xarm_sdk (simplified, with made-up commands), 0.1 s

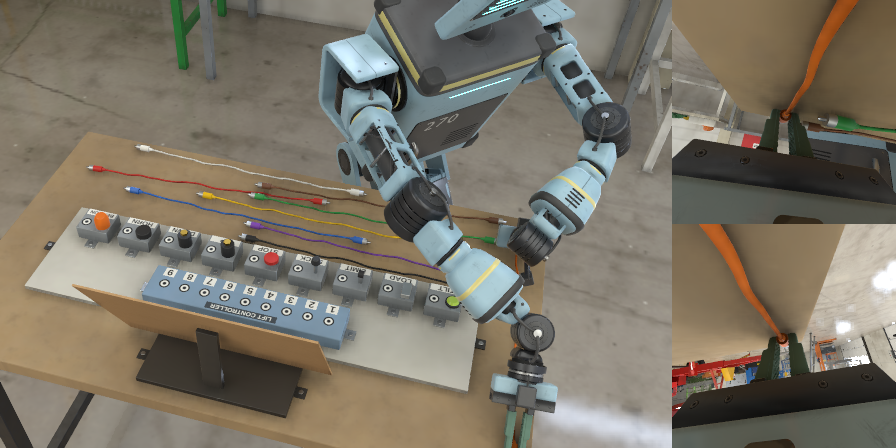R 777 -336 15, 58 -50 -65, 65 76 0, 14. L 362 18 15, -58 50 -64, -66 -75 0, 14. Base. Camera 1166 -991 1234, -60 38 -71, 50 87 4
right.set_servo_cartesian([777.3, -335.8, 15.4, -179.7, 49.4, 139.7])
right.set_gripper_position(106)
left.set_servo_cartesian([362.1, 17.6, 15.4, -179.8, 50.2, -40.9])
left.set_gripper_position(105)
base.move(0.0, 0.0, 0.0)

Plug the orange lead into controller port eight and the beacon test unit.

right.set_servo_cartesian([776.9, -335.8, 15.4, -179.6, 49.4, 139.8])
right.set_gripper_position(1)
left.set_servo_cartesian([362.7, 18.2, 16.0, -179.7, 50.2, -40.7])
left.set_gripper_position(0)
base.move(-0.1, 0.0, 0.0)
